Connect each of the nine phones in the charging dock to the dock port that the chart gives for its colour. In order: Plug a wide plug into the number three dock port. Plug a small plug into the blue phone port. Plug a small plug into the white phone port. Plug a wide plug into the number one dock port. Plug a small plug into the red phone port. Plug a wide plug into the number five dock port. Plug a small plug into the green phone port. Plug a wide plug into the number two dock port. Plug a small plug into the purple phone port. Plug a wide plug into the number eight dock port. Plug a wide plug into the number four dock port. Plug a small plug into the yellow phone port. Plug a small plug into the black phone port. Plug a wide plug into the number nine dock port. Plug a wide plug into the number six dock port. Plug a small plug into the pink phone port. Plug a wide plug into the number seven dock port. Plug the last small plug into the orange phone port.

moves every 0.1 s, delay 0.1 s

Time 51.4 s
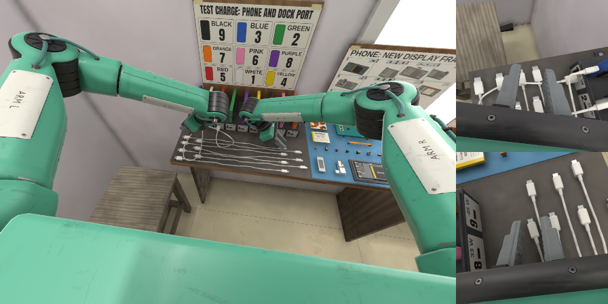C553 R559649371569571484478500402022e584564327 L457629380438571534548500588028e410548342

hold
hold
hold
R499499498 L500499498
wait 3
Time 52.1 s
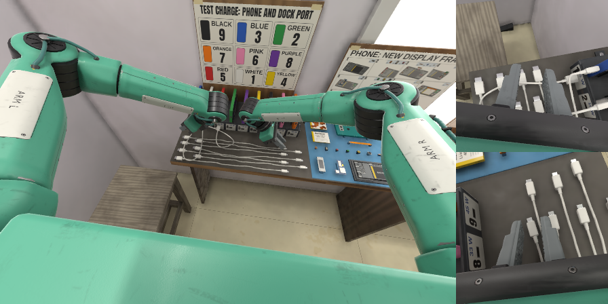C553 R559649371569571485478500402022e584564327 L457629380438571534548500588028e410548342

R503504501500494500500
R506508502500488500500
R505510502500489501500
R503509501500493501500
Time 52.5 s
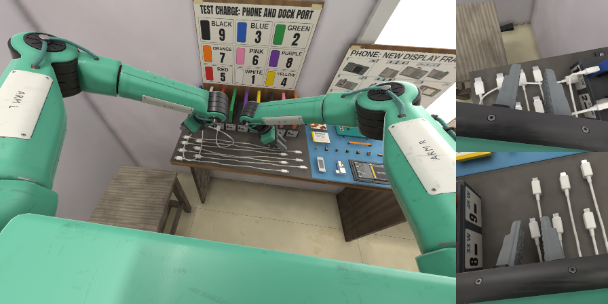C553 R560652372570571492489499401022e584564327 L457629380438571534548500588028e410548342

R501508500
R500506499
hold
hold
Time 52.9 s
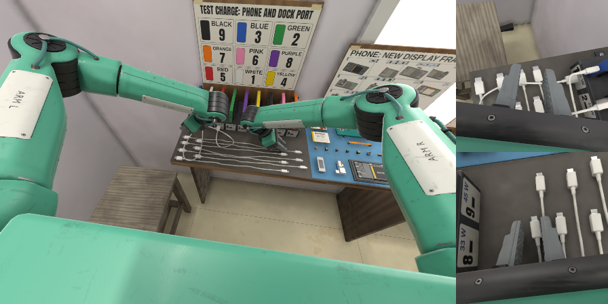C553 R561655372570571495493499400022e585566327 L457629380438571534548500588028e410548342

hold
R500501499501500500478
hold
hold
hold
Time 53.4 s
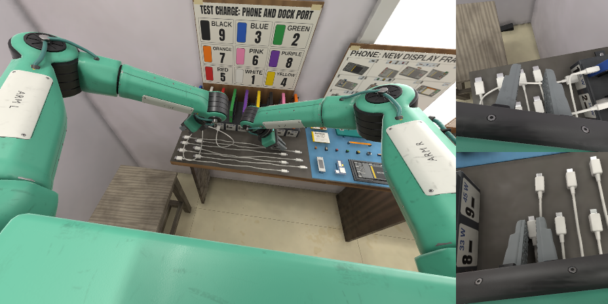C553 R561655372571571495493500400011e584566327 L457629380438571534548500588028e410548342

hold
R503499499
R506497499
R512492498 L503499498
R517487496 L508499497
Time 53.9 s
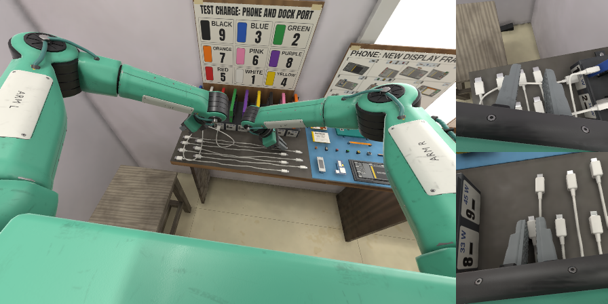C553 R562655372570571495493500400011e586565326 L457630380438571534548500588028e410548342

R525484494 L520499495
R532484493 L532500494
R538483492 L544501493
R541483491 L552502491e550501508
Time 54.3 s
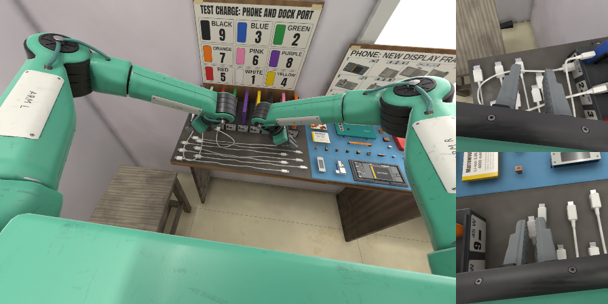C553 R572649370570571496493500400011e596559324 L465630378438571534548500588028e417549344

R543481491 L555502490e559497506
R543481491 L555501491e556503503
R541480491 L552503492e550510499
R540480492 L549507493e552505496
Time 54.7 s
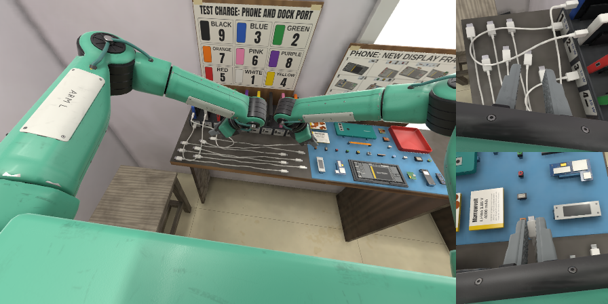C553 R590642367570571495493500400011e610552317 L488632375438570534548500588028e439551346

R540480491 L546513496e553506494
R539478491 L542515500e547512492
R536481491 L536523502
R532484492 L530527504
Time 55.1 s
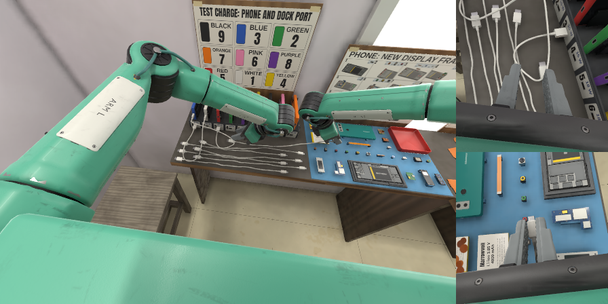C553 R608633363570571495493500400011e624545308 L509637374438570534548500588028e462554344

R522485496 L521524506
R512492497 L513522506e517526492
R504496498 L505515505e508521495
L500509503
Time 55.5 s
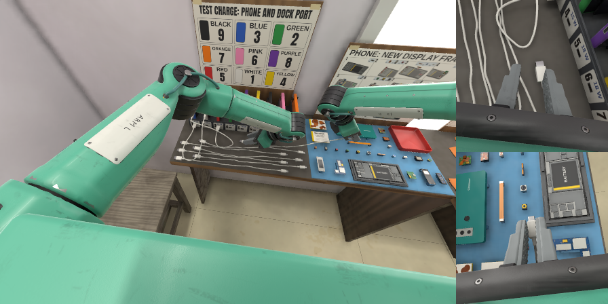C553 R618628361570571495493500400011e631541301 L519647376438570534548500588028e473564340

L499504501
hold
hold
hold
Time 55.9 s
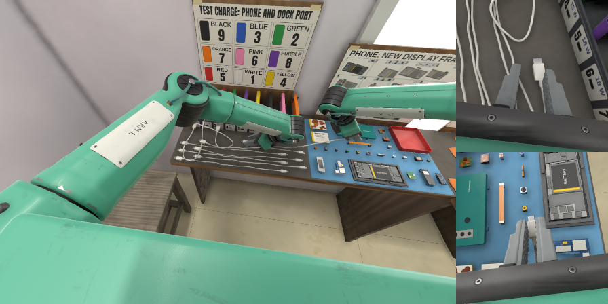C553 R619628361570571495493500400011e631541301 L520650377438571534548500588028e474567339

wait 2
L498499499
R498498499 L497499499
hold
L498499500
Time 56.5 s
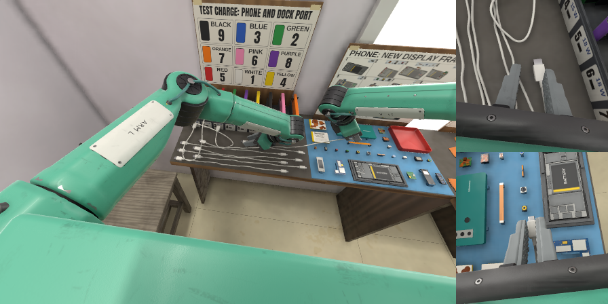C553 R618628361570571495493500400011e631541301 L519650377438571534548500588028e473567339

hold
hold
L497502504
R498499499 L496506510
